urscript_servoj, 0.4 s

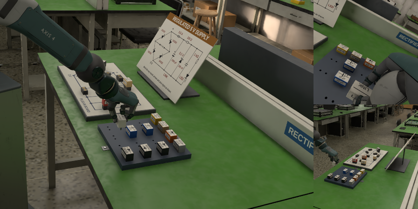R joints 97 11 120 9 26, 21 -523 98, 25 -12 -96, -46 -89 -1, 7, tips 16 32 124, 15 63 125, 7 45 63. Torso joints 529. Base. Camera -725 204 664, 58 -69 -44, -73 -68 10
servoj([1.6983, 0.1946, 2.0943, 0.1634, 0.4463])
rq_move(235)
set_thumb([0.016, 0.032, 0.124])
set_index([0.015, 0.063, 0.125])
set_middle([0.007, 0.045, 0.063])
set_torso([0.529])
set_base([0.000, 0.000, 0.0000])

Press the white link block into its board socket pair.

servoj([1.7003, 0.1958, 2.0930, 0.1637, 0.4446])
rq_move(255)
set_thumb([0.020, 0.068, 0.105])
set_index([0.023, 0.026, 0.105])
set_base([0.105, -0.008, -0.1600])
